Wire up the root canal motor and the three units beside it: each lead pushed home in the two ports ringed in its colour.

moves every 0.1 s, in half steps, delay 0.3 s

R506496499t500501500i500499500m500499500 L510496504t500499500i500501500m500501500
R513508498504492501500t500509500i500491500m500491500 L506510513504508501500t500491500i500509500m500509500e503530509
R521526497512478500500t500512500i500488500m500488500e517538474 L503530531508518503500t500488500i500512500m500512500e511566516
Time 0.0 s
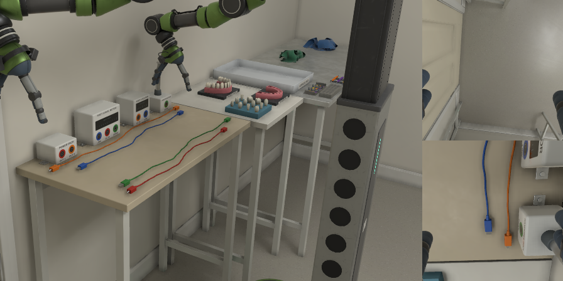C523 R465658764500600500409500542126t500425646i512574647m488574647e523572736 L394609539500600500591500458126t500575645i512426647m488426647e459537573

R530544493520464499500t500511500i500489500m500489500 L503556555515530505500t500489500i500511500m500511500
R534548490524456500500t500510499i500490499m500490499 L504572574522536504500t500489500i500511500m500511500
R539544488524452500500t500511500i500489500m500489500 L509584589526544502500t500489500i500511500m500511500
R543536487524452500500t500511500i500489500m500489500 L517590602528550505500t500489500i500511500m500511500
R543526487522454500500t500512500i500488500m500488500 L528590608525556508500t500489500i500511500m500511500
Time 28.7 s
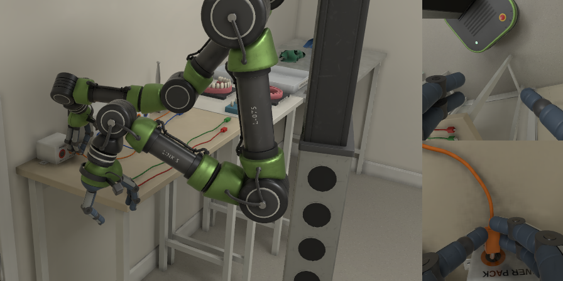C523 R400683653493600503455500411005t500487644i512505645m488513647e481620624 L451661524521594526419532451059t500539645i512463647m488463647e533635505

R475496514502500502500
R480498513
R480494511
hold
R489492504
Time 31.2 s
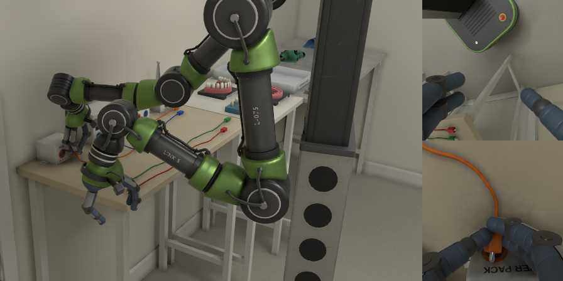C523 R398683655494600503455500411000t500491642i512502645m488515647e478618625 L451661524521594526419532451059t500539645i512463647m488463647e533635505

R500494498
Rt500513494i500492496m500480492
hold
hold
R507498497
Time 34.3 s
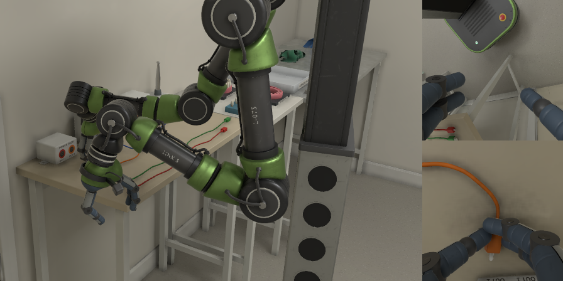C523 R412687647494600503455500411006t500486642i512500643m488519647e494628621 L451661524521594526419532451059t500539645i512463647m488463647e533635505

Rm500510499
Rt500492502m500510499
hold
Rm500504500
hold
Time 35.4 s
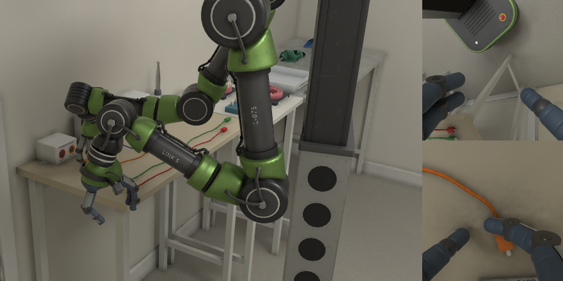C523 R412686647494600503455500411035t500467645i512500643m488537647e494628621 L451661524521594526419532451059t500539645i512463647m488463647e533635505

hold
hold
hold
hold
R500494502502500502500t500508500i500521504m500492500
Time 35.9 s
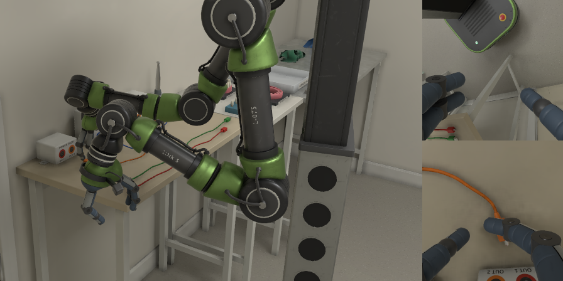C523 R413682646494600503455500411035t500467645i512500643m488537647e494628621 L451661524521594526419532451059t500539645i512463647m488463647e533635505

R500490502t500511500m500488500
R500490502t500507500m500488500
Rt500505500m500489500
Rt500504499i500499499m500498499
Rt500502500i500501500m500497500
Rm500498500
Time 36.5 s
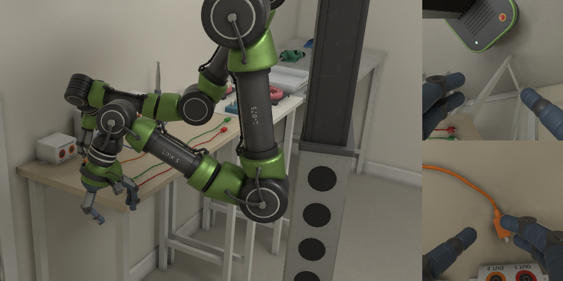C523 R412681647493600503455500411030t500475645i512519647m488526647e494628621 L451661524521594526419532451059t500539645i512463647m488463647e533635505

Ri500502500
hold
hold
R497508495500482500500
R491518490500464500500
R490528488500456500500
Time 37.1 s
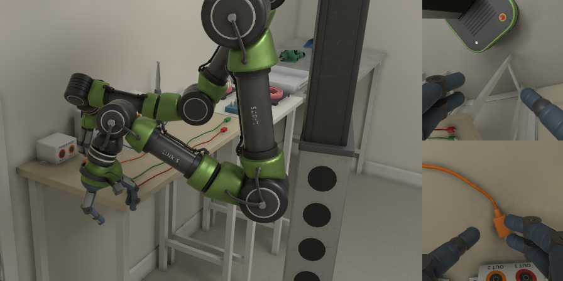C523 R412680647493600503455500411026t500478645i512521647m488522647e494628621 L451661524521594526419532451059t500539645i512463647m488463647e533635505

R492534488500460500500
R495534493500474500500
R499528496
R500518498
hold
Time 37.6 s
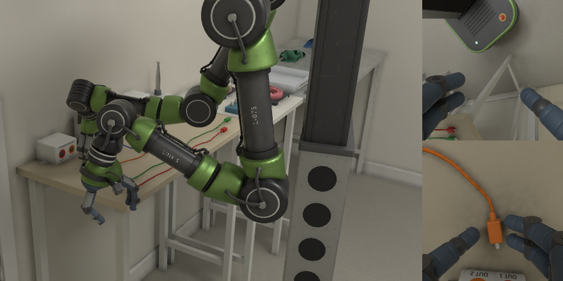C523 R410686645493600502477500403026t500478645i512521647m488522647e496629620 L451661524521594526419532451059t500539645i512463647m488463647e533635505

hold
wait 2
Rt500505500i500495500m500495500
hold
Rt500505500i500495500m500495500
Rt500505500i500495500m500495500
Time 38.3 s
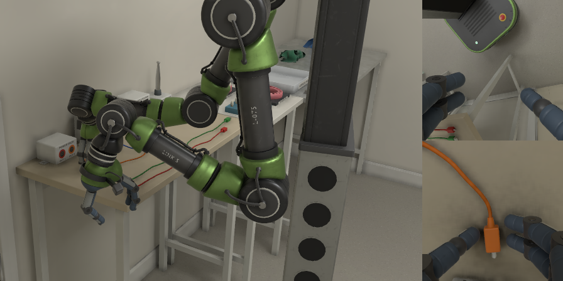C523 R410688645493600501479500402026t500478645i512521647m488521647e496629620 L451661524521594526419532451059t500539645i512463647m488463647e533635505

Rt500505500i500495500m500495500
Rt500505500i500495500m500495500
R500500500t500501500i500499500m500499500
Rt500508496i500494497m500493497
Rt500516492i500488495m500487494
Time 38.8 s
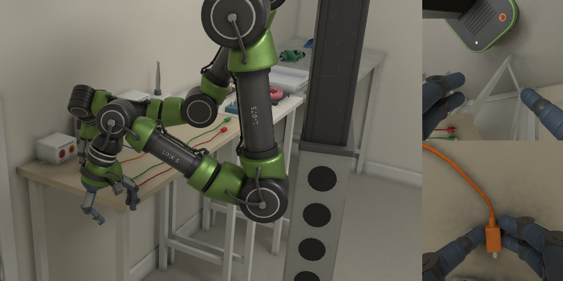C523 R410688645493600501479500402012t500485646i512514647m488515647e496629620 L451661524521594526419532451059t500539645i512463647m488463647e533635505

Rt500521489i500484493m500483492
R502498500
hold
hold
R502476500500502500500
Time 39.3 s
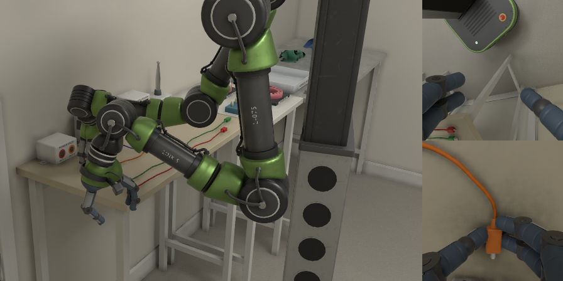C523 R410688645493600501479500402007t500488644i512511646m488514647e496629620 L451661524521594526419532451059t500539645i512463647m488463647e533635505

R504454501500506500500
R511444508498514498500
R515452517497520493500
R497478528497522493500
R470502535499518494500
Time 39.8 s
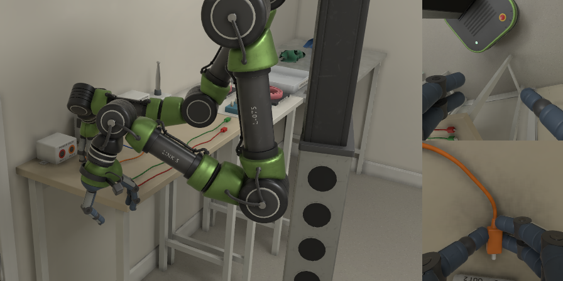C523 R410684645493600502477500403007t500488644i512511646m488514647e496629620 L451661524521594526419532451059t500539645i512463647m488463647e533635505

R451514536499512496500
R450510530
R466504519
hold
hold
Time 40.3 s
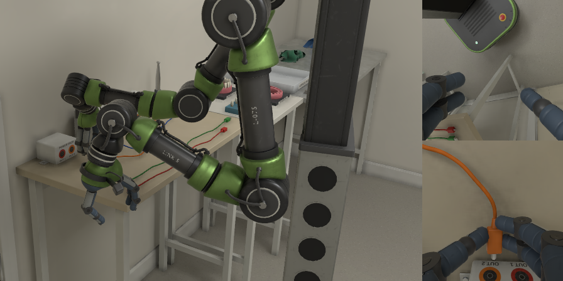C523 R406682651497600501466500406007t500488644i512511646m488514647e486624623 L451661524521594526419532451059t500539645i512463647m488463647e533635505

R502498500
hold
hold
R498500502501506504500
R495500505503512507500
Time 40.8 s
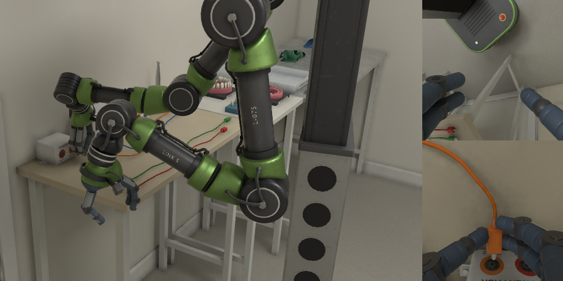C523 R403682652498600500465500406007t500488644i512511646m488514647e484622624 L451661524521594526419532451059t500539645i512463647m488463647e533635505

R491500507
R488500508
R488498508
R489498506500502500500
R489498506
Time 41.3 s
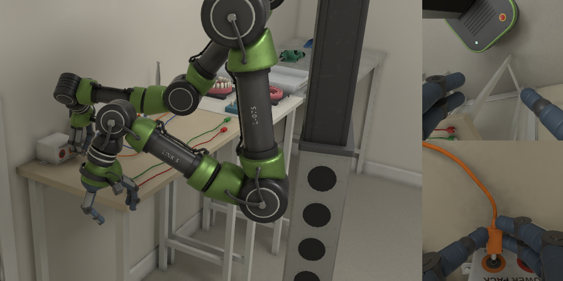C523 R402683653495600502461500408007t500488644i512511646m488514647e483622624 L451661524521594526419532451059t500539645i512463647m488463647e533635505

R486498508
R484498509
R482498509
R478496512
R475494514
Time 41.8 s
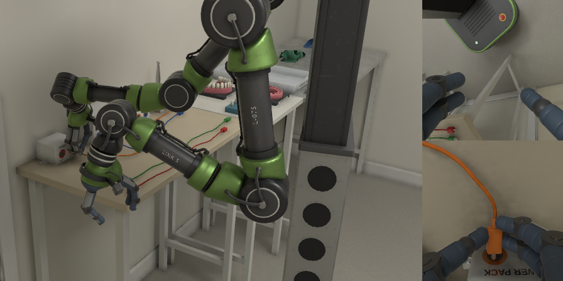C523 R400683655496600502460500408007t500489643i512511646m488514647e480619625 L451661524521594526419532451059t500539645i512463647m488463647e533635505

hold
hold
R496494501
R502494498
R505494495t500513494
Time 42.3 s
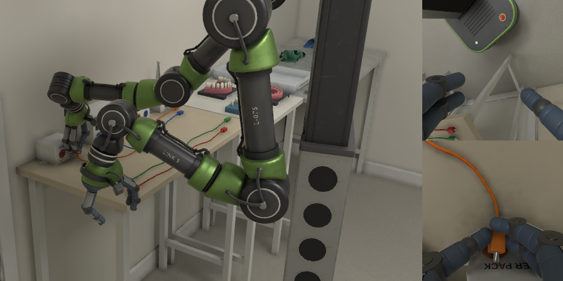C523 R398683656496600502460500408001t500492642i512506644m488516647e477617626 L451661524521594526419532451059t500539645i512463647m488463647e533635505

R507496495
R507496495
Ri500494497m500480492
hold
hold
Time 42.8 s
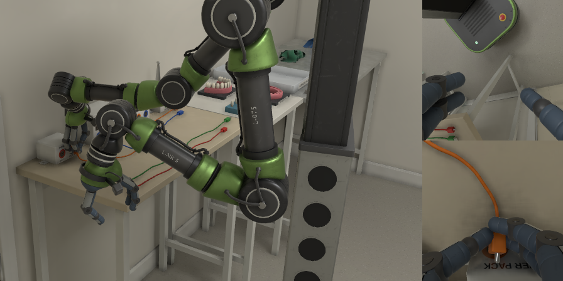C523 R398683655495600502460500408001t500492642i512504644m488517647e479619625 L451661524521594526419532451059t500539645i512463647m488463647e533635506

hold
hold
R502500500t500507497i500497498m500489496
Rt500499500i500499500m500499500
Rt500498500i500502500m500501500
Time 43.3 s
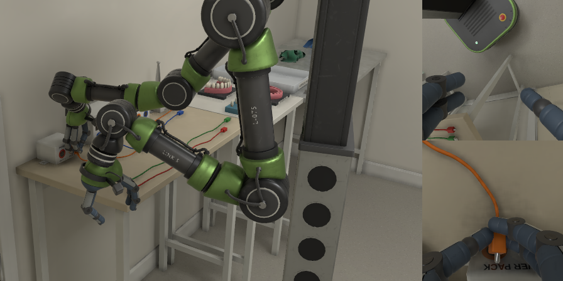C523 R398683655495600502460500408001t500493642i512504644m488517647e479619625 L451661524521594526419532451059t500539645i512463647m488463647e533635505

R500498500t500497500i500503500m500502500
Rt500497500i500505500m500503499
R504492499t500491501i500514501m500507499
R518470489t500483502i500520502m500512499
R538446478500496500500t500485503i500518503m500508500
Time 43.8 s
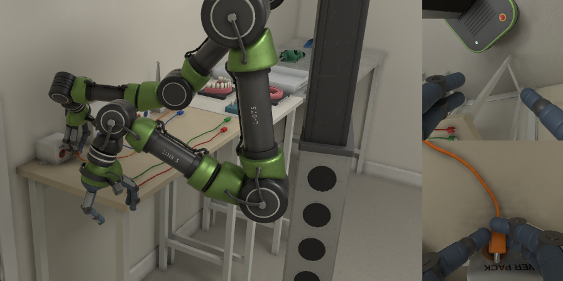C523 R398683655495600502460500408007t500489642i512507644m488520647e479619625 L451661524521594526419532451059t500539645i512463647m488463647e533635505

R564438458500480500500t500489502
R587444444500462500500
R592462439500442500500i500503500
R585474442502430500500
R574486446502424500500
